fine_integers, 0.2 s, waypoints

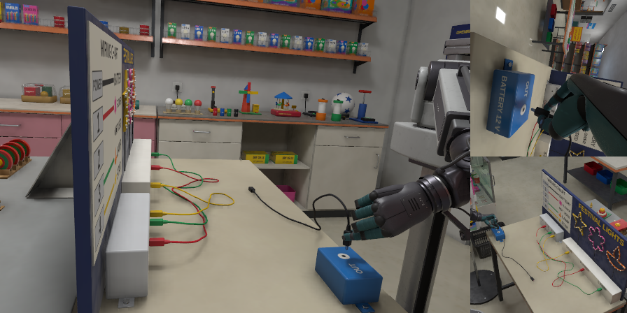R 537 286 99, 41 -69 -60, 87 49 2, 0, tips 17 35 122, 16 59 122, 7 32 73, -8 29 66, -17 30 59. Base. Camera 934 773 363, -31 -92 -23, -95 30 7
53742,28550,9869,11505,19559,-5524,0,1686,3459,12169,1613,5942,12173,706,3241,7304,-764,2946,6584,-1701,3042,5884,0,0,0

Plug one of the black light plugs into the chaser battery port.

53908,28287,9007,11132,19494,-6215,0,1692,4173,11959,1681,5381,12052,707,3245,7268,-795,2958,6454,-1607,3056,6010,2,2,1
